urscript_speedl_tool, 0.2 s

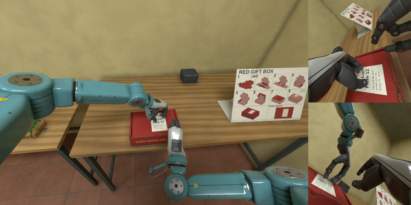R 77 437 328, 8 45 89, 9 -89 44, 10, tips 15 29 125, 15 65 126, 6 43 74. L 24 486 413, 0 100 0, -77 0 -64, 32, tips 14 -26 124, 22 -72 126, 4 -74 127. Base. Head 7 43. Camera 590, 0 68 74, 100 0 0

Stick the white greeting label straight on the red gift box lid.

speedl(in_tool([-0.155, 0.061, -0.111, 0.00, 0.00, 0.00]), a=5) # right
rq_move(228) # right
set_thumb([0.000, 0.000, 0.000]) # right
set_index([0.000, 0.000, 0.000]) # right
set_middle([0.000, 0.000, 0.000]) # right
speedl(in_tool([0.096, 0.068, 0.005, 0.00, 0.00, 0.00]), a=5) # left
rq_move(171) # left
set_thumb([0.006, 0.007, 0.003]) # left
set_index([0.000, 0.012, -0.002]) # left
set_middle([0.000, 0.020, -0.008]) # left
set_base([0.000, 0.000, 0.00])
set_head([0.00, 0.00])
